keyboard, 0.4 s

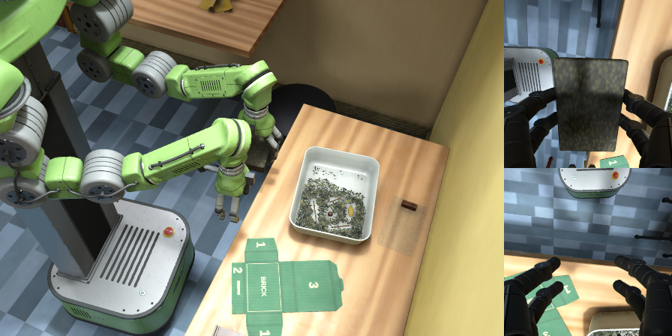R -50 1041 674, 0 100 0, 27 0 96, 69, tips 18 -43 147, 18 42 147, -18 42 147, -18 -43 147. L 5 1036 842, 0 100 0, 96 0 -27, 74, tips 18 46 147, 18 -44 147, -18 -44 147, -18 46 147. Base. Camera 1907, 0 80 60, 100 0 0

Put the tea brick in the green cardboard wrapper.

L> x15 B 37 -117 7.1
